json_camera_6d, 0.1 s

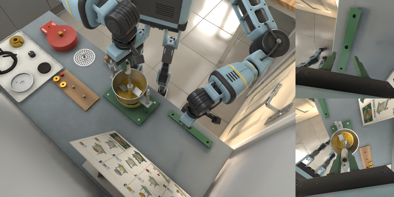R -72 -116 724, -3 43 90, -71 63 -32, 21. L 172 98 881, -2 42 90, -66 67 -33, 53. Base. Camera 884, 3 -43 -90
{"right": {"position": [-0.072, -0.116, 0.724], "rotation": [0.705, 0.649, -0.286, -0.709, 0.628, -0.322], "gripper": 0.021}, "left": {"position": [0.172, 0.098, 0.881], "rotation": [0.747, 0.609, -0.268, -0.665, 0.670, -0.330], "gripper": 0.053}, "base": [0.000, 0.000, 0.000]}

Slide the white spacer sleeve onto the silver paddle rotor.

{"right": {"position": [-0.069, -0.111, 0.726], "rotation": [0.705, 0.649, -0.287, -0.709, 0.627, -0.323], "gripper": 0.000}, "left": {"position": [0.172, 0.098, 0.881], "rotation": [0.747, 0.609, -0.268, -0.665, 0.670, -0.330], "gripper": 0.053}, "base": [0.000, 0.000, 0.000]}
